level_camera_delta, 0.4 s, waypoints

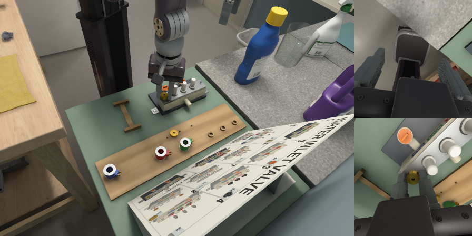R 13 463 445, 0 100 1, 100 0 -6, 23. L 227 350 748, 0 100 0, -49 0 -87, 94. Base. Camera 536, 9 79 60, 99 -11 0

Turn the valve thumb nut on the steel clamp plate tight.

R500500500500593500478 L500500500500500500500 B500500500
